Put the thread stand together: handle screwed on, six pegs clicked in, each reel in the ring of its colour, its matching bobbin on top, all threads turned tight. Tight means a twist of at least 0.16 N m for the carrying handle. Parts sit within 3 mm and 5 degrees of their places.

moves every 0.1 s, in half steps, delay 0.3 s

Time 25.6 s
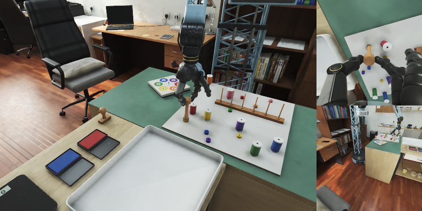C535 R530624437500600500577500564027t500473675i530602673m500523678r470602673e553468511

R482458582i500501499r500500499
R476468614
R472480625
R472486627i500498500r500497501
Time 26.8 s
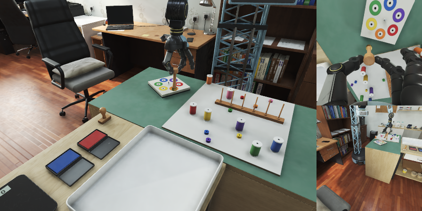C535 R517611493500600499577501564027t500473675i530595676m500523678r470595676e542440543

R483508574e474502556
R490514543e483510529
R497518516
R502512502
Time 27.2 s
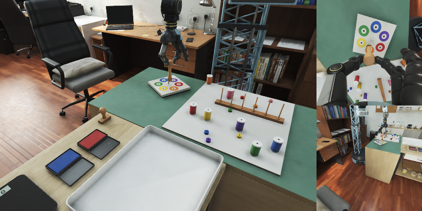C535 R512611517500600499576501564027t500473675i530594676m500523678r470595676e537436558

hold
hold
hold
R500500498
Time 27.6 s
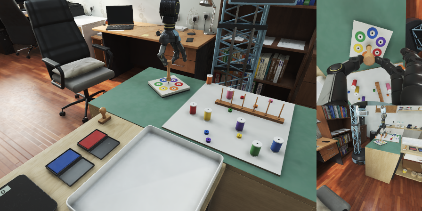C535 R511614523500600500577500564027t500473675i530594676m500523678r470595676e535438561

hold
hold
hold
hold
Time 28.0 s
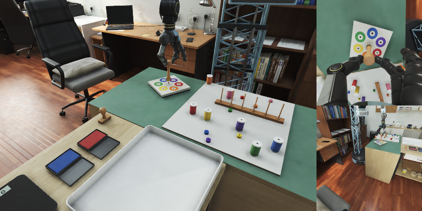C535 R511614523500600500577500564027t500473675i530594676m500523678r470595676e535438561

R500500500
R500504500
R500508500
R502510502
R502508502
R502508502
R500508500
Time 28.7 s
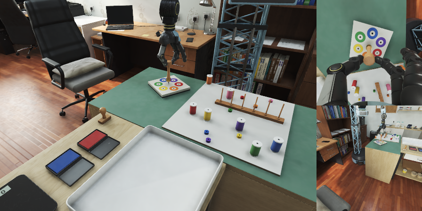C535 R511615523500600500577500564027t500473675i530594676m500523678r470595676e534439560

R500508500
R500506500
R500506500
R500506500
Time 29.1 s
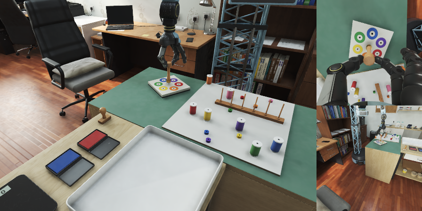C535 R511617523500600500577500564027t500473675i530594676m500523678r470595676e534441560

R500506500
R502506500
R502506500
R500504500
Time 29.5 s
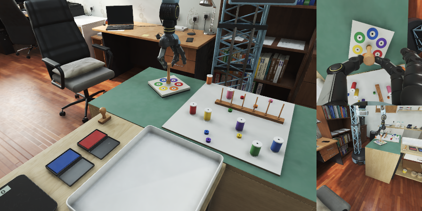C535 R511619523500600500577500564027t500473675i530594676m500523678r470595676e533442559

R500500500
hold
hold
hold
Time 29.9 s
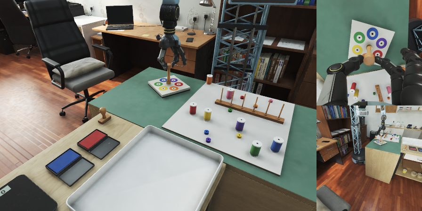C535 R511619523500600500577500564027t500474675i530594676m500523678r470595676e533442559

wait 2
R500500500500524500500
R500500500500550500500
R500500500500580500500
R500500500500602502500
R498500500502612502500
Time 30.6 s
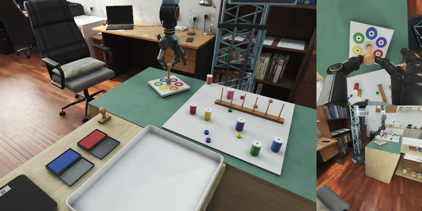C535 R511619523500600500587500550027t500474675i530594676m500523678r470595676e534442557

R498500500502614500500
R498500502500614500500
R500500502500614500500
R500500502500614500500e526500458
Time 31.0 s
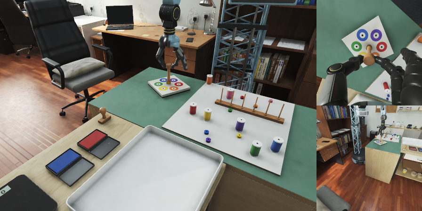C535 R511619523500600500596500473027t500474675i530594676m500523678r470595676e538441549

R500500502502612500500
R500500500502612500500
R500500502502614500500
R500500502500614502500
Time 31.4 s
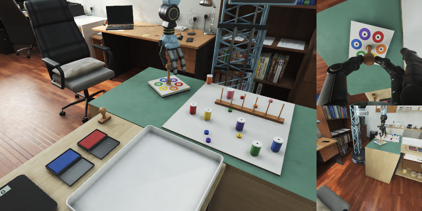C535 R510619523500600499553499415027t500474675i530594676m500523678r470595676e542441543

R502500502500612502500
R502500502502612500500
R500500500502612498500
R500498500500612500500
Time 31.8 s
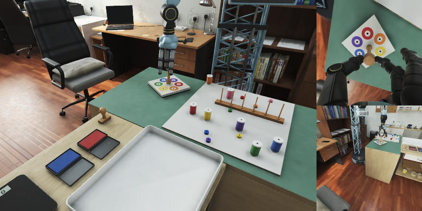C535 R510620523500600499471499404027t500474675i530594676m500523678r470595676e547441535

R502500500500612502500
R502500500502612500500e538516444
R500498500502608500500e543520441
R500500500500604500500
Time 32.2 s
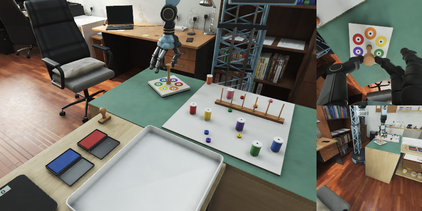C535 R511620524500600499406500467027t500473675i530594676m500523678r470595676e554443525

R500498500500600500500
R500498500500596500500
R500500498502594500500e536522456
R500498498500592500500
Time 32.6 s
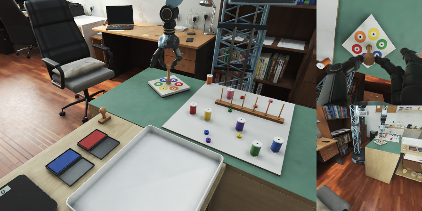C535 R511620524500600500410500543027t500473675i530594676m500523678r470595676e561447514

R500498498500588502500e531522465
R500498498500586502500
R498498498500586500500
R498498500500588500500
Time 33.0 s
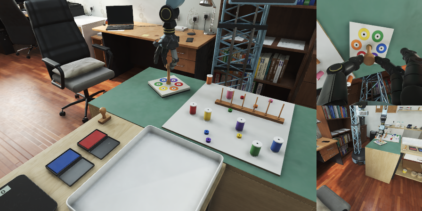C535 R511620524500600500458500591027t500473675i530594676m500523678r470595676e568452506

R498498500500588500500e525522474
R498498500500586500500
R498498500500584500500
R498498500500580500500
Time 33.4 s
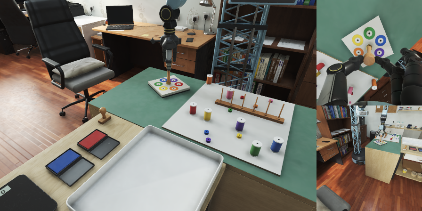C535 R511620523500600500521500598027t500473675i530594676m500523678r470595676e573456500

R498498500502570502500
R498498500502554502500e515514486
R498498500500528500500
hold
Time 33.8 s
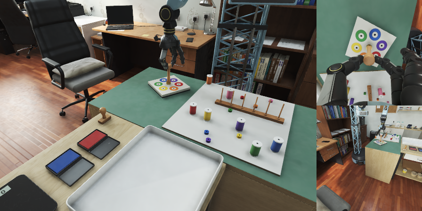C535 R511620523500600500568500574027t500473675i530594676m500523678r470595676e576459498

R498498502500500500500
hold
hold
R500500500
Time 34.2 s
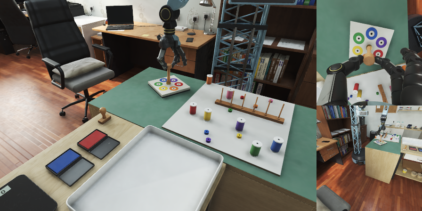C535 R511620523500600500581500559027t500473675i530594676m500523678r470595676e578461496

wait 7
Rt500518494m500472489
R498498502500500500500t500507498m500488496
Rt500499500m500500501
R498500502500494500500m500501500
R500500502500474500500t500499500
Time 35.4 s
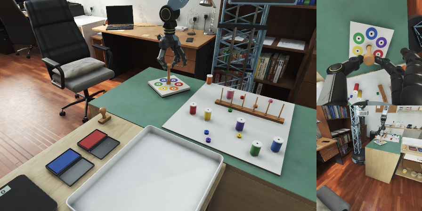C535 R511620523500600500581500559027t500473675i530594676m500523678r470595676e578461496

R500500502500452500500t500499500m500499499
R502500502500432500500t500497500i500502499m500501499r500502499e465464537
R500500502500420500500t500493500i500509496m500506499r500509496
R498498502498414500500t500491500i500516492m500508499r500517491
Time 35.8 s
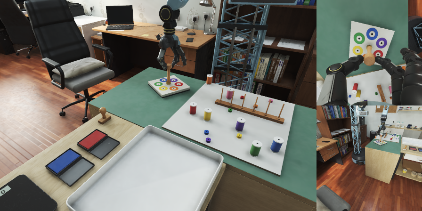C535 R511620523500600500573500568031t500472675i530594676m500526679r470595676e577459497

R502500500500412498500t500495500i500521488m500505500r500517490
R502500500500410500500t500499500i500519488r500516489
R500500502500408500500i500514490r500514489
R500500502500408500500i500508493r500511492
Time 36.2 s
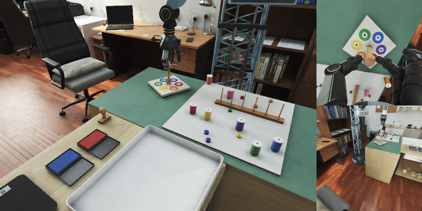C535 R511620523500600500523500597044t500465675i530606671m500532678r470606671e569453505

R500500500500406498500i500504496r500507494
R500500500500406498500i500503497
R500498500498404500500i500503497r500501499e469482539
R500498500498398500500i500503497
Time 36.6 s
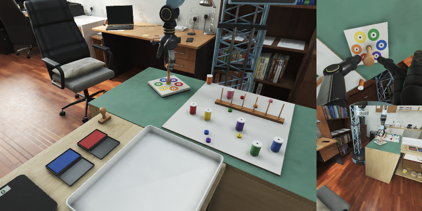C535 R511620524499600500456500590044t500465675i530622660m500533678r470623659e563448512

R502500500500394500500i500503497
R500500500500392498500i500503497
R500500500500390498500i500503497
R498500500500390500500
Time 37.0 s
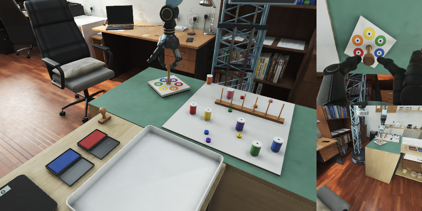C535 R511620523500600500407500536044t500465675i530619662m500533678r470625657e556444521

R500500500500390500500i500503497
R500498500500390498500i500504497
R500498500500390498500
R500500500498390500500
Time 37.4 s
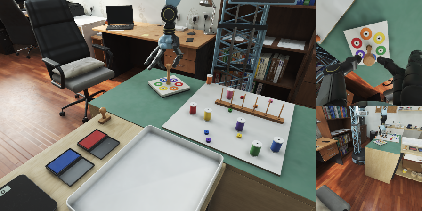C535 R510620523499600500410500457044t500465675i530617664m500533678r470624657e550442530

R502500500498388500500i500505496
R500500500500388500500i500505496
R500500498500390500500i500504496
R500500500500390500500
